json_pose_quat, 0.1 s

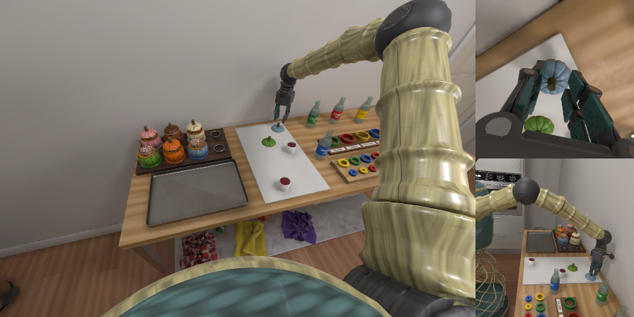R 884 -490 76, 0 1 -100, -74 -68 -1, 34. Base. Head -16 45. Camera 128 -24 620, 67 -20 -71, -28 -96 0
{"arm": {"position": [0.884, -0.490, 0.076], "rotation": [0.004, -0.916, 0.401, 0.001], "gripper": 0.034}, "base": [0.000, 0.000, 0.000], "head": [-0.285, 0.791]}

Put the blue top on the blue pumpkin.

{"arm": {"position": [0.884, -0.490, 0.073], "rotation": [0.003, -0.916, 0.401, 0.002]}}
